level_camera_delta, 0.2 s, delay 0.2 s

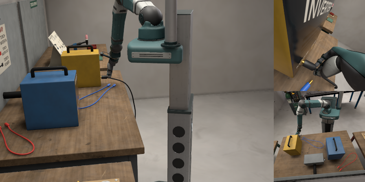R -214 598 2098, -23 96 -18, -5 17 98, 6, tips 12 35 125, 22 58 125, 4 53 127. Base. Camera 1507, -1 32 95, 100 3 0

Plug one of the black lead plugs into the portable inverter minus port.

R492498499499500500494t508542479i498476489m501485491
